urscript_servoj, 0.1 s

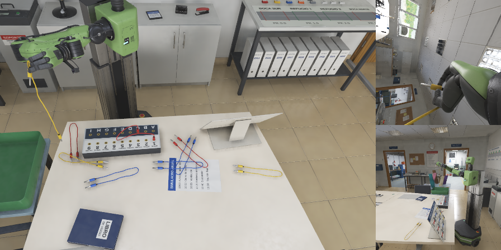R joints 24 96 123 -93 15, 394 -585 717, -9 -99 -9, 79 -12 60, 2, tips 17 34 106, 19 56 108, 7 45 63, -10 43 56. Torso joints 743. Base. Camera 1268 -708 1358, -42 48 -77, 68 73 8
servoj([0.4240, 1.6821, 2.1457, -1.6317, 0.2605])
rq_move(249)
set_thumb([0.017, 0.034, 0.106])
set_index([0.019, 0.056, 0.108])
set_middle([0.007, 0.045, 0.063])
set_ring([-0.010, 0.043, 0.056])
set_torso([0.743])
set_base([0.000, 0.000, 0.0000])

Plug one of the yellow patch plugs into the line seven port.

servoj([0.4068, 1.6873, 2.1510, -1.6477, 0.2772])
rq_move(255)
set_thumb([0.018, 0.044, 0.101])
set_index([0.021, 0.047, 0.103])
set_torso([0.771])
set_base([0.000, 0.000, 0.0002])
